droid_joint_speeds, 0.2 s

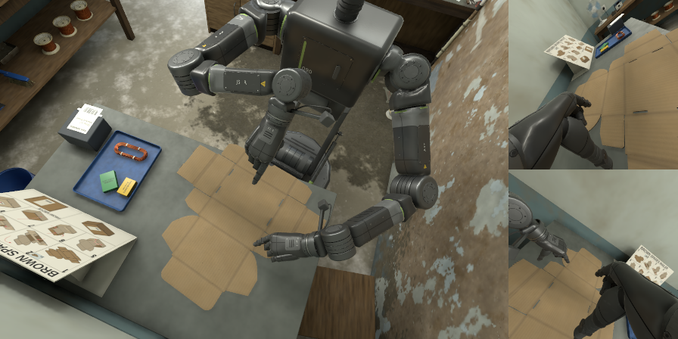R joints 91 13 -68 110 56 -111 83, 436 20 264, 0 0 -100, 100 0 0, 72, tips 15 -12 123, 15 106 124, 6 44 74, -10 40 67, -21 39 59. L joints 55 37 -47 83 81 -60 -35, 572 149 70, 12 -14 -98, -48 86 -18, 72, tips 15 12 123, 15 -106 124, 6 -44 75, -10 -40 66, -21 -39 59. Torso joints 274. Base. Camera 724 132 900, -37 -19 -91, -53 85 4

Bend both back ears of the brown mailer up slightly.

[0.00, 0.00, 0.00, 0.00, 0.00, 0.00, 0.00, 0.25, 0.000, 0.000, 0.000, 0.000, 0.000, 0.000, 0.000, 0.000, 0.000, 0.000, 0.000, 0.000, 0.000, 0.000, 0.000, 0.08, 0.02, -0.04, -0.04, 0.01, -0.17, 0.07, 0.26, 0.000, 0.000, 0.000, 0.000, 0.000, 0.000, 0.000, 0.000, 0.000, 0.000, 0.000, 0.000, 0.000, 0.000, 0.000, 0.000, 0.000, 0.000, 0.00]
